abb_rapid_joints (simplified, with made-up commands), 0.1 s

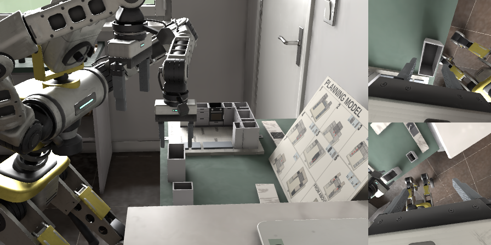R joints 163 34 -132 82 -38 108 -146, 368 -238 329, 0 0 -100, 0 -100 0, 110. L joints 121 19 -103 103 -62 82 7, 371 23 98, 0 0 -100, -95 -31 0, 64. Torso joints 220. Base. Camera 738 -1050 648, -28 87 -40, 95 30 0
T_ROB_R: MoveAbsJ [162.6,34.5,-131.6,82.0,-37.8,108.3,-145.9], v10, fine, tool0;
T_ROB_R: g_MoveTo 110.0;
T_ROB_L: MoveAbsJ [121.3,18.8,-103.4,103.2,-61.6,81.8,7.1], v10, fine, tool0;
T_ROB_L: g_MoveTo 64.4;
Set_torso [220.4];
Set_base [0.0,0.0,0.0];

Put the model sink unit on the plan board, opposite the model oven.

T_ROB_L: MoveAbsJ [120.0,18.8,-104.3,104.2,-63.1,80.3,7.7], v80, fine, tool0;
Set_base [0.1,0.0,0.0];
